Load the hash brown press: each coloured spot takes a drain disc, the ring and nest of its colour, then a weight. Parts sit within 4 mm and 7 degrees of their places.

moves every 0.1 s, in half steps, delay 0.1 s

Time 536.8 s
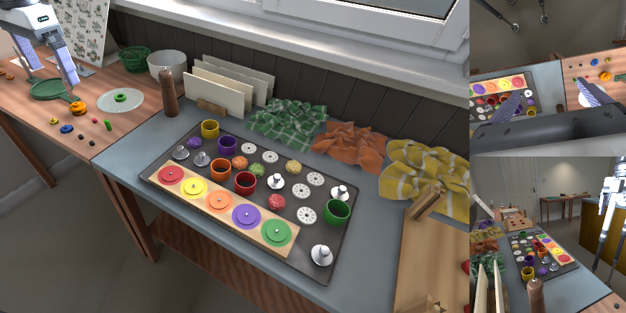C546 R403566369501600500413500549110e321533340

hold
B501497500
B504490500
B507480500
B510471500
B512466500
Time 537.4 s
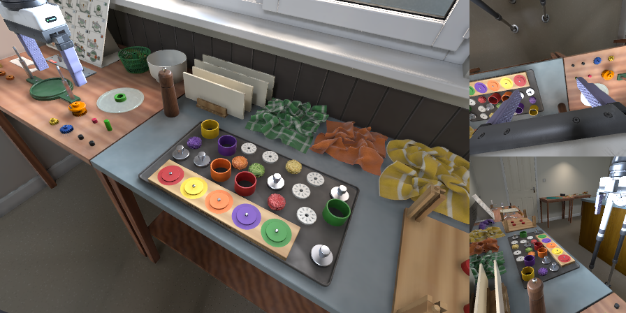C546 R409566369501600500413501549110e325533339

B512466500
B511470500
B508478500
B504488500
hold
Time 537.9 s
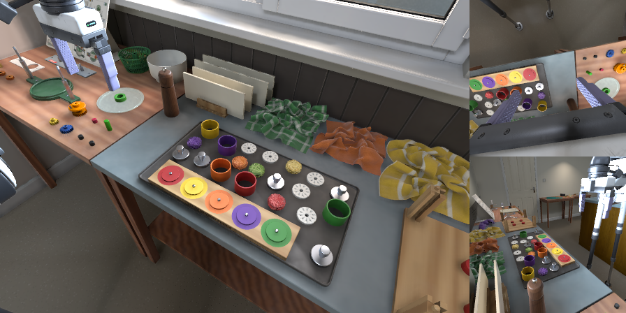C546 R426566366500600500413500549110e343533337

hold
hold
hold
hold
hold
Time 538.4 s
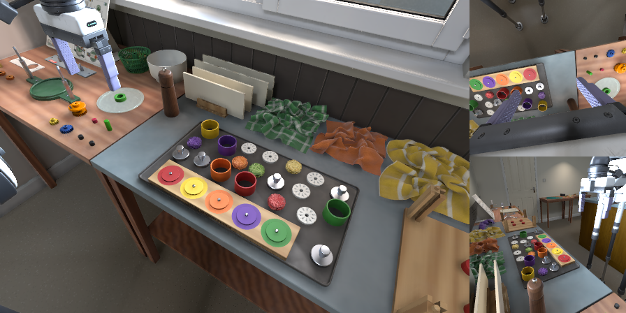C546 R425566366501600500413500549110e342533336

R502502500500500500460
R509512502500502500460e506482497
R522522506498502500460e512466500
R541532515500502500460e527472523
R561540521500504500500e542488551
R578548526500506500500e556498571
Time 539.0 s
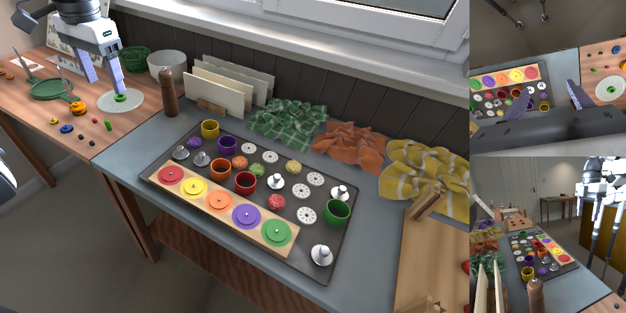C546 R431571368500600500413500550070e345528338

R587554528500506500500e567516583
R589558530e573526584
R591560530502504500500
R591562530502506500500
R591564530
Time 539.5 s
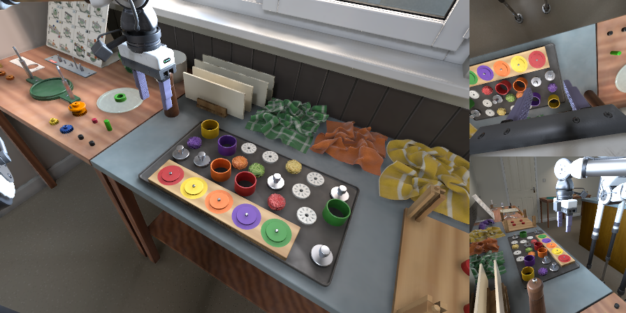C546 R454585375499600500416500554062e363532358

R589566530500504498500
R589566530500506498500e585528549
R589566530502506500500
R591564531502506500500
R591564531
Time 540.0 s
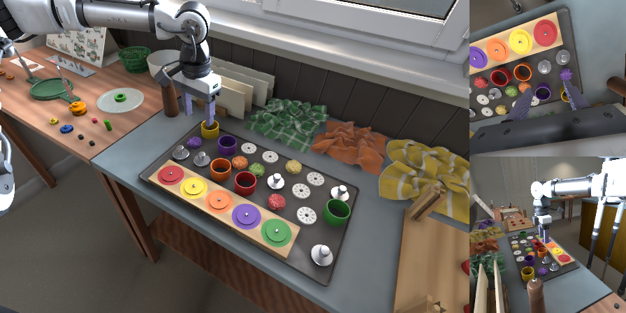C546 R479604384499600500418500558062e390541375

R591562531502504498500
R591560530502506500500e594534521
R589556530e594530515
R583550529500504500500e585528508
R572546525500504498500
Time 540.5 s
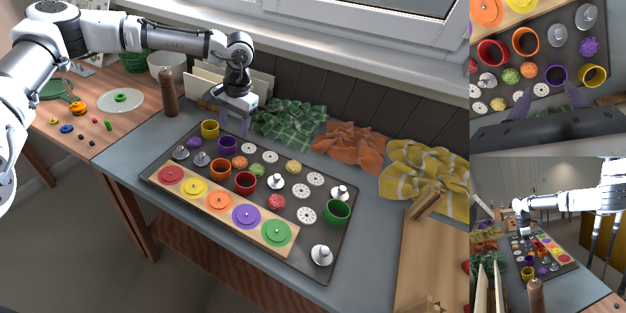C546 R500618391499600500420499561062e409548379

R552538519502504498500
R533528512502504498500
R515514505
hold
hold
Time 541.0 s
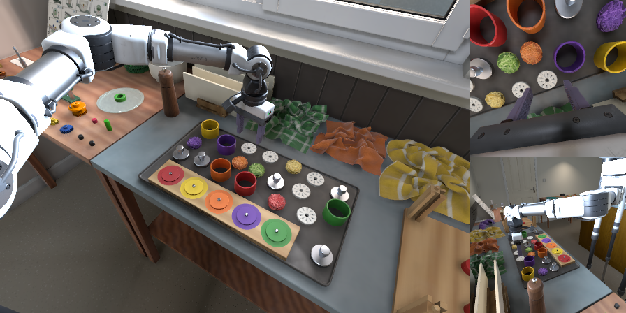C546 R510625394500600500422500563062e422554380

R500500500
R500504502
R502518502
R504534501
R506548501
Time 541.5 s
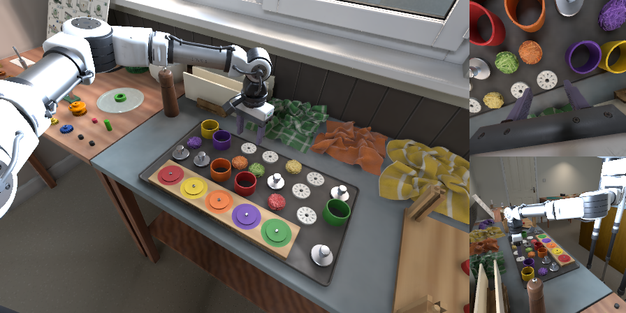C546 R511629395500600500422500563062e422557380

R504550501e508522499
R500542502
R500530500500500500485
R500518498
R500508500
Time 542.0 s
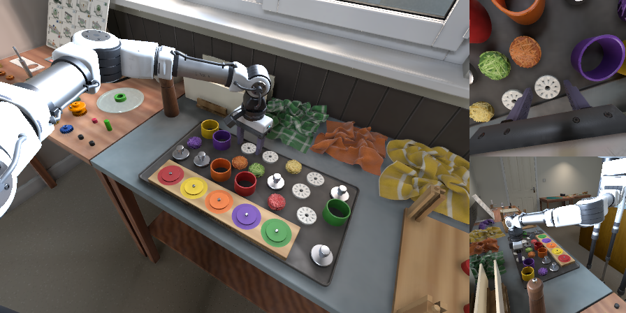C546 R511638395500600500422500563062e424561379

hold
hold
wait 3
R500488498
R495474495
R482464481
